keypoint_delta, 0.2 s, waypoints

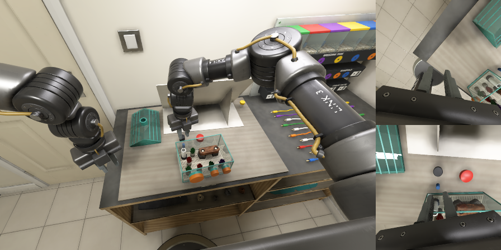R -18 537 415, 0 100 -1, 91 0 41, 21. L -250 471 239, 0 100 0, 79 0 61, 26. Base. Head -9 49. Camera 1465, 0 75 66, 100 0 0

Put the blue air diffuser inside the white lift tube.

R502537498499499503498499503 L501500499 B500500500
